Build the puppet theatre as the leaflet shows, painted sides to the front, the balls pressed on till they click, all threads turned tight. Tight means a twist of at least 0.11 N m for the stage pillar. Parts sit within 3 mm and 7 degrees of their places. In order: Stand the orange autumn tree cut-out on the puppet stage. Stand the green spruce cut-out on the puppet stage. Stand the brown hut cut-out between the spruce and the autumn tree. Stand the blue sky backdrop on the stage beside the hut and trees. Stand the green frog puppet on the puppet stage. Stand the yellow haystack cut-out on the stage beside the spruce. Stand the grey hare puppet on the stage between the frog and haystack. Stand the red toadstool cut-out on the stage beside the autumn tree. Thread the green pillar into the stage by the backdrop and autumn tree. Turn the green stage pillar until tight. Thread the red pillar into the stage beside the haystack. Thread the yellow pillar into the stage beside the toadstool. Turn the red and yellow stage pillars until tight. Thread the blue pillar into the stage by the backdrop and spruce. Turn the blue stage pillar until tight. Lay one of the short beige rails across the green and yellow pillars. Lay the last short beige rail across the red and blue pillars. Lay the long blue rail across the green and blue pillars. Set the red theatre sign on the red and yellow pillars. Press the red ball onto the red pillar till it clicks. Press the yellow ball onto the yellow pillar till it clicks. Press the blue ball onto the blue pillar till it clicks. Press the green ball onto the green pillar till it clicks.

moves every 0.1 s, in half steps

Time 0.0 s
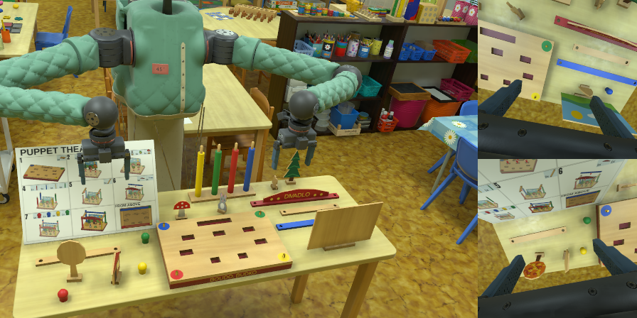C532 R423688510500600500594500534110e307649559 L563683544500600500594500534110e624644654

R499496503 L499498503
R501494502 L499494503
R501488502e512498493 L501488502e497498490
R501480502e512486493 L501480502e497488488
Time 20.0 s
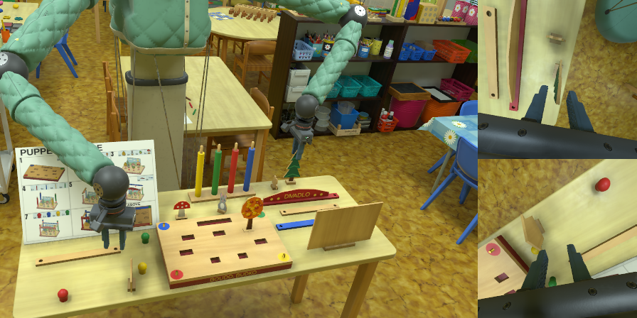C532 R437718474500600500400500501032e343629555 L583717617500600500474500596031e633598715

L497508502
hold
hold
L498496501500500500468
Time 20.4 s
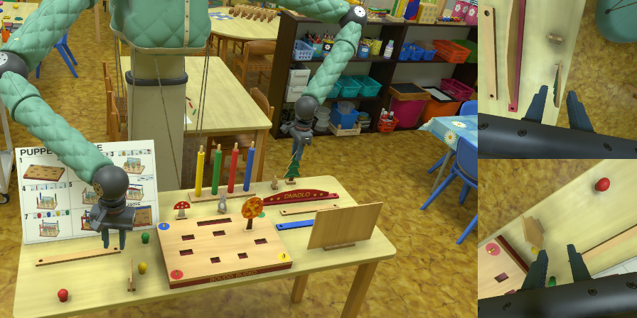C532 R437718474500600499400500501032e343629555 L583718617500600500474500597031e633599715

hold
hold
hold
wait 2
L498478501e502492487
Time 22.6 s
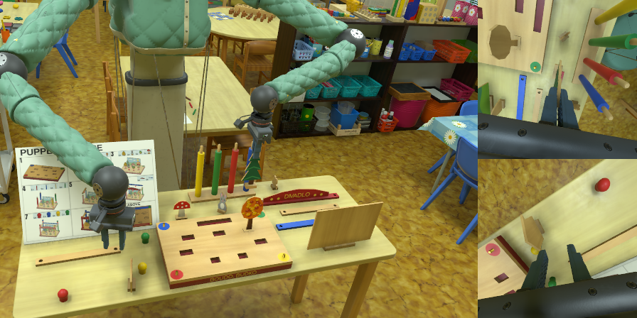C532 R436718474500600500400500501032e343628555 L534692566500600501472499596004e618610656

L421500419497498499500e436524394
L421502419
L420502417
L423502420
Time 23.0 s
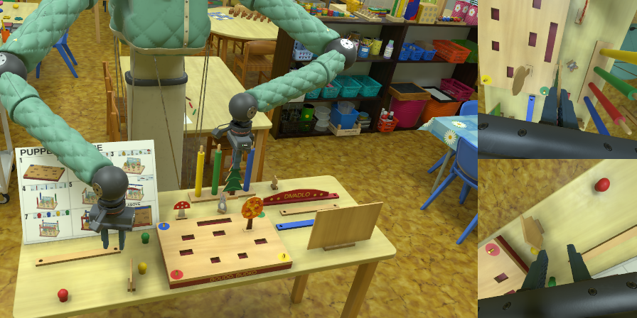C532 R436718474500600500400500501032e343628555 L517693548500600500471500596004e605615637

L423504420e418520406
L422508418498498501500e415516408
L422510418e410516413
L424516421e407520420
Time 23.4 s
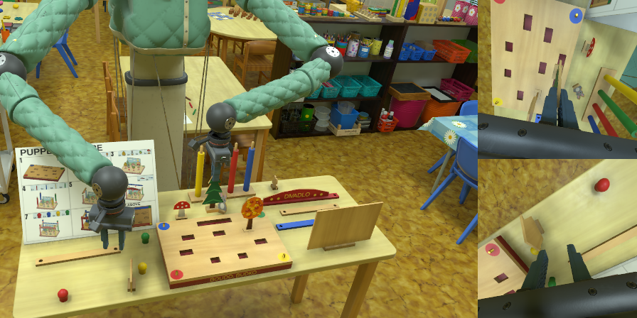C532 R436718474500600500400500501032e343628555 L500695531500600500470500595004e589618620

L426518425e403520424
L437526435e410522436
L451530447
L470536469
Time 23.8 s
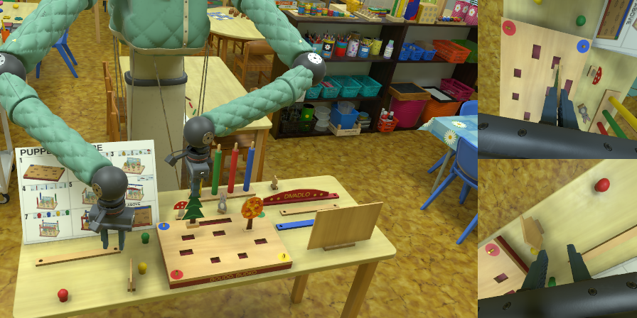C532 R436718474500600500400500501032e343628555 L487701517500600500470500596004e573621608

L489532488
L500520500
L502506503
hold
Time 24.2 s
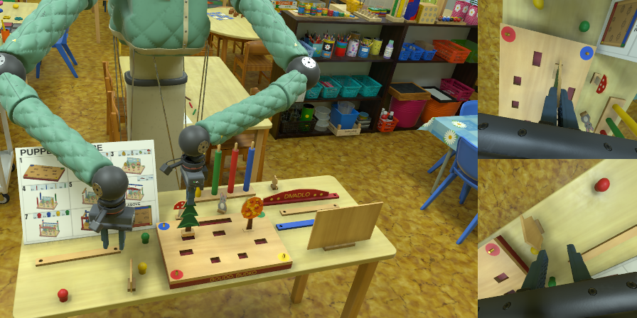C532 R436718474500600500400500501032e343628555 L485706515500600499470501596004e570624607

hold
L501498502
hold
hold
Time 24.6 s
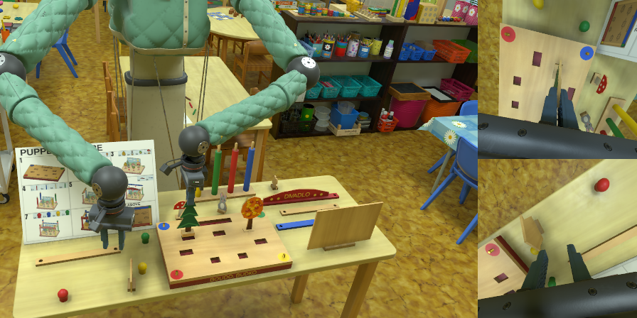C532 R436718474500600500400500501032e343628555 L485706515500600499470501596004e569624607

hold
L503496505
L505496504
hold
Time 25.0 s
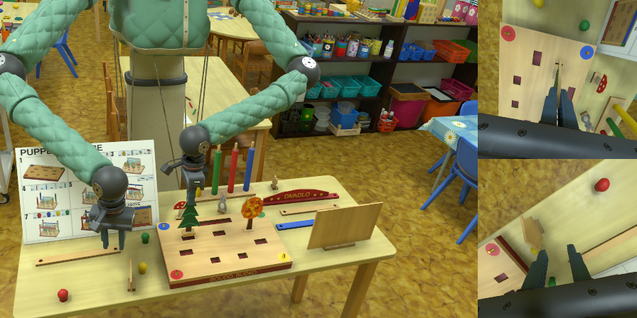C532 R436718474500600500400500501032e343628555 L485706515500600499470501596004e570624607

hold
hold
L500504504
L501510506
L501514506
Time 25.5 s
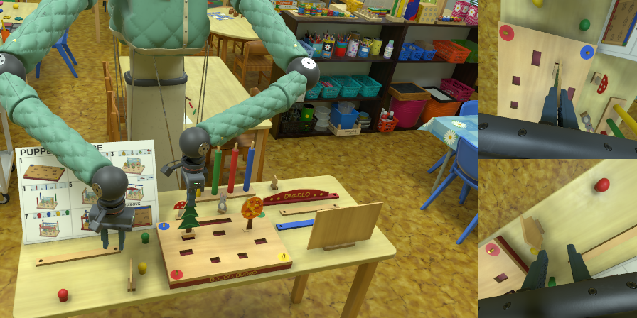C532 R436718474500600500400500501032e343628555 L485708515500600499470501596004e570625607

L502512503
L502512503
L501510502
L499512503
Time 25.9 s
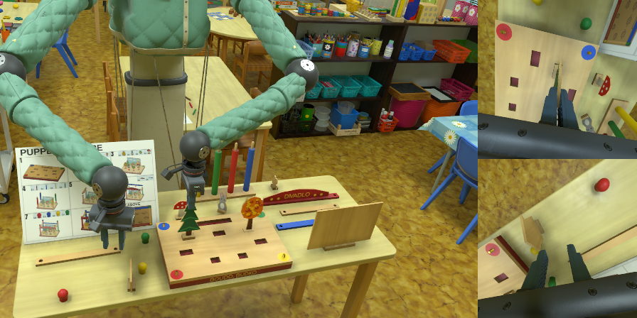C532 R436718474500600500400500501032e343628555 L486711515500600499470500595004e569627608

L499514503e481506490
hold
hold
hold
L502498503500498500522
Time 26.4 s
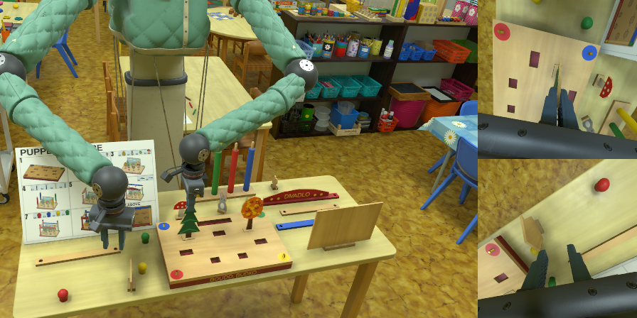C532 R436718474500600500400500501032e343628555 L485713515500600499470501595004e568627608

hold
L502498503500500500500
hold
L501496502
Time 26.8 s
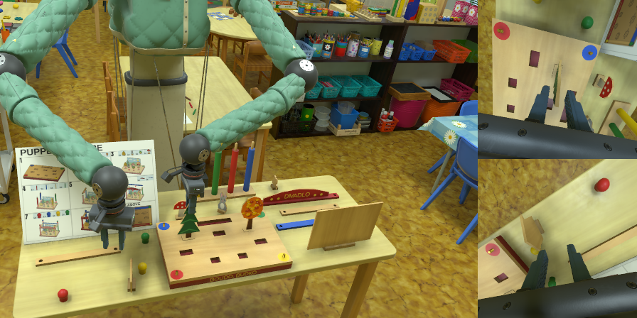C532 R436718474500600500400500501032e343628555 L486713515500600499470500595026e569627608

hold
R503494501 L501492502
R512488497500494500500 L499478503
R526482492500490500500 L499458503
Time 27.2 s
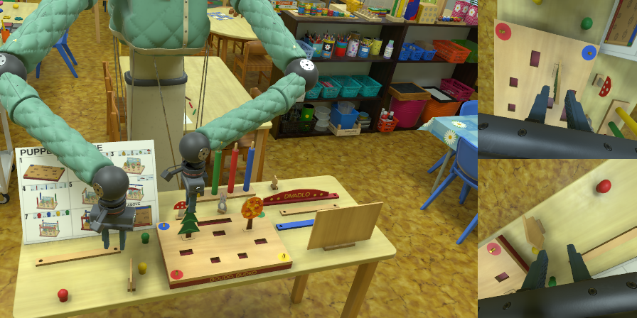C532 R438717473500600500400500498032e343628554 L485710515500600499470501595026e569626608

R540474486500484500500 L502438503
R549472481500480500500 L507426505e505470488
R544484484498480501500 L525432507e515468494
R537500488498484501500 L545440506500500500506
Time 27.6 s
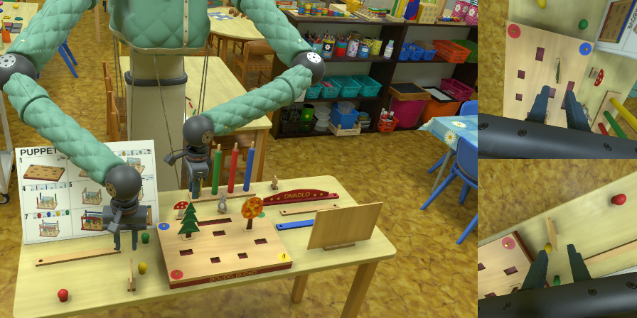C532 R446714469500600499401500485032e352627551 L489697516500600499470501595026e573620607

R519516493500492500500 L573460511
R511522498500496500500 L599464512
R501518502 L613476515e554482538
L615482514e553480539
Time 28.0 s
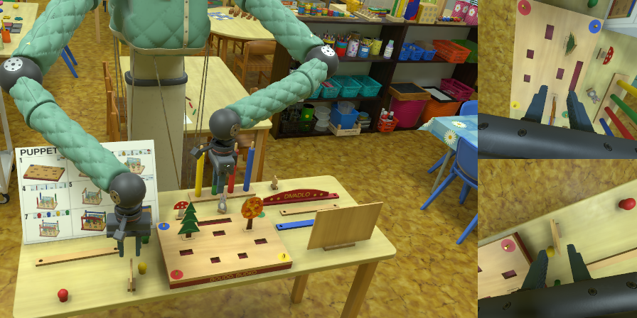C532 R448718468500600500401500483032e356628551 L508691517500600499470501595032e585616615

R501498502 L616486513e548484539
L615490514e544490539
L615492514e538492538
L612492514e534492536
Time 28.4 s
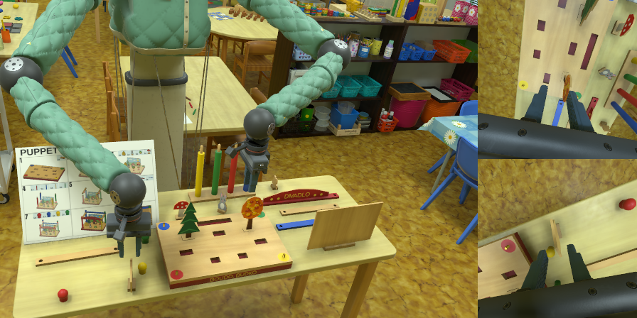C532 R448718468500600500401500483032e356629551 L532690519500600500470500595032e597612625

L615494514e532492535
L616496513e530494536
L616496513e526494533
L616498516e523494528
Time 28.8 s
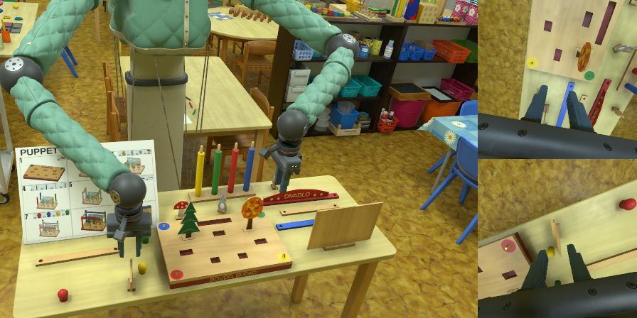C532 R448718468500600500401500483032e356628551 L556689522500600500470500595032e606609635

L613498515500498500500e518494524
R499496503 L612500514e515496522
L614500513e512496516
L612502514
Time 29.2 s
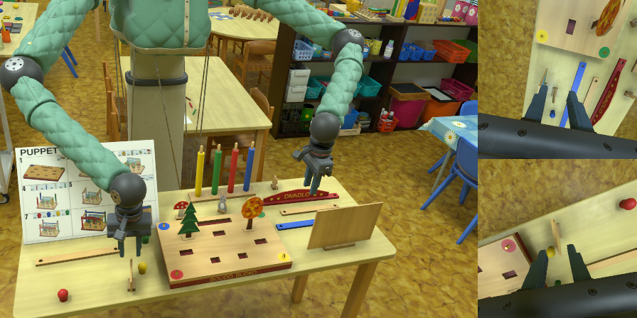C532 R449718469500600500401500483032e356628551 L580690524499600500469500595032e613606644

L609504513
L612508514
L609514513e499502498
L605518513
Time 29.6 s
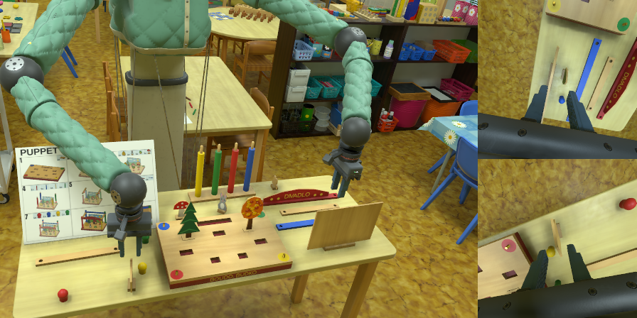C532 R449718469500600500401500483032e356628551 L603693526499600500469500595032e616606649

L589524511
L565530509
L536532507
L514526504
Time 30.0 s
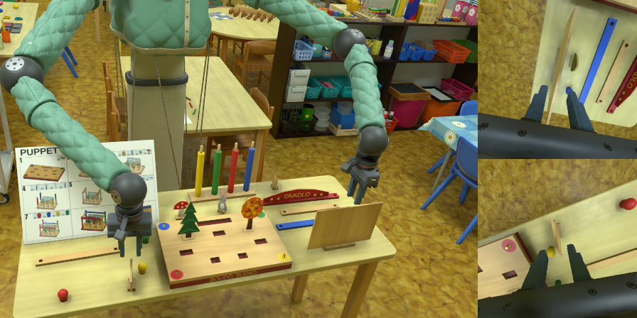C532 R449718469500600500401500483032e356628551 L615700527499600500469500595032e616608651

L500512500
hold
hold
hold
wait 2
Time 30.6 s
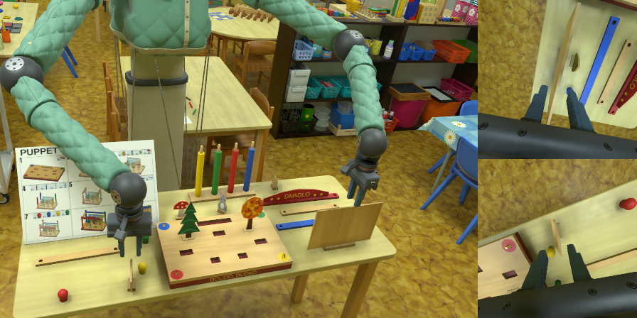C532 R449718469500600500401500483032e356628551 L615701527500600500469500595032e616609650

L493496500
hold
hold
hold
R498516501
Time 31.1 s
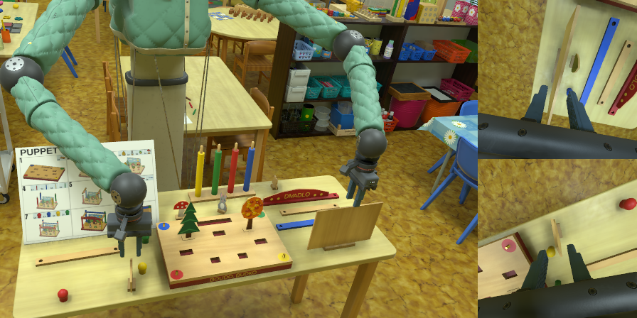C532 R449718469500600500401500483032e356628551 L615701527500600500469500595032e616609650

R499538503
R498554504
R497552502
R497542502500500500500
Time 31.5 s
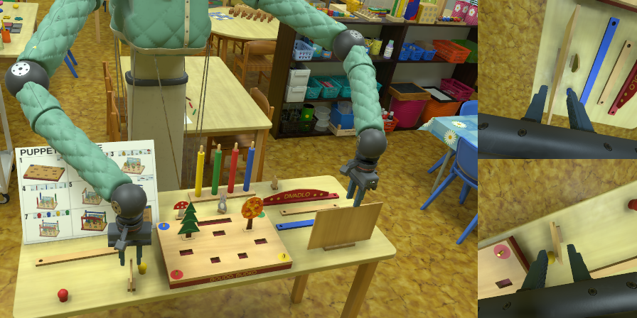C532 R449726468500600500401500483032e360632552 L615701527500600500469500595032e616609650

R499526503
R498508501
hold
hold
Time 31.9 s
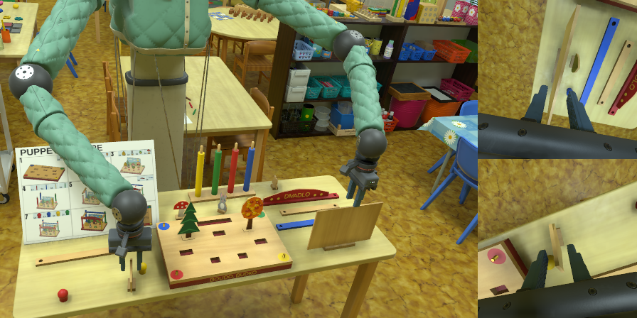C532 R449732469500600500402500483032e361634552 L615701527500600500469500595032e616609650

R498496501500500500468
hold
hold
hold
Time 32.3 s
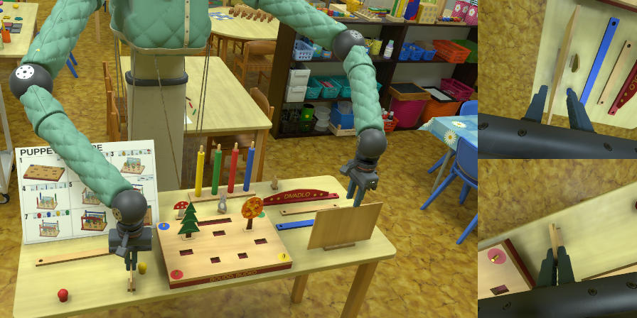C532 R449732469500600500402500483004e361634552 L615701527500600500469500595032e616609650

hold
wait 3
R497480502
R499458503
R504430507500504500500
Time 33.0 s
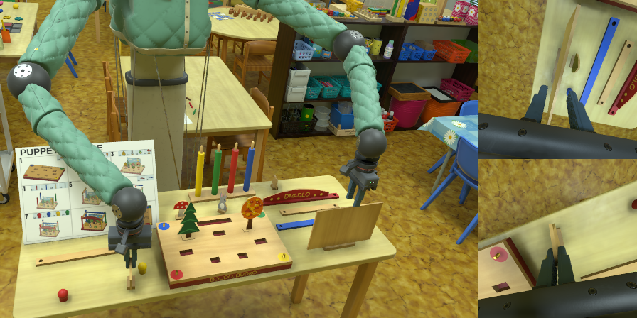C532 R449728469500600500402500483004e360632552 L615701527500600500469500595032e616609650

R514416517502510499500
R529410530502520499500
R543416542500530500500
R557430555500538500500
